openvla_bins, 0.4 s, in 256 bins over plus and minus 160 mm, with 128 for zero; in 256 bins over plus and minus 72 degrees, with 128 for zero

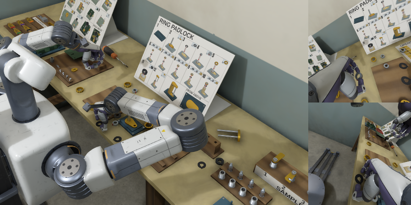R -215 88 1380, -15 80 58, -43 -59 69, 23, tips 16 21 107, 17 73 108, 6 44 74, -10 40 66, -21 39 60. L -246 -148 1470, 11 82 56, -64 49 -60, 9, tips 18 -30 107, 18 -63 108, 6 -45 63, -10 -43 56, -22 -42 51. Base. Camera 952, 1 -77 -64

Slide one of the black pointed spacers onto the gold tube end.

128 128 128 128 128 128 38 128 132 128 129 122 128 128 128 128 128 128 128 128 128 128 128 128 128 128 128 128 0 128 128 128 128 128 128 128 128 128 128 128 128 128 128 128 128 128 128
